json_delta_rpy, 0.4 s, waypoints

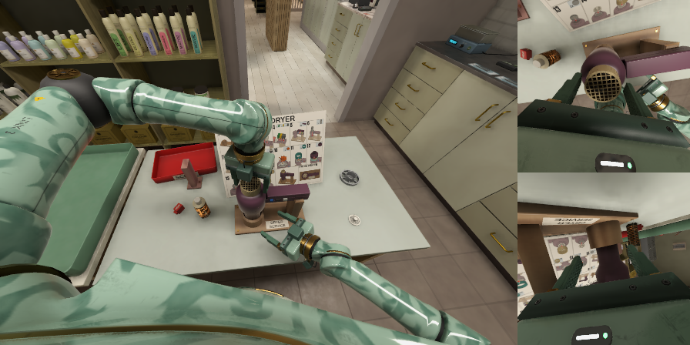R 346 14 80, 44 82 -36, -88 47 -1, 82. L 385 94 235, 0 1 -100, -10 -99 -1, 76. Base. Head 12 52. Camera 121 16 643, 60 13 -79, 21 -98 0

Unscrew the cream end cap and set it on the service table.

{"left": {"position": {"x": 0.0, "y": 0.0, "z": -0.9}, "rotation": {"roll": -0.7, "pitch": 0.1, "yaw": -49.1}}, "head": {"pan": -0.1, "tilt": -0.1}}
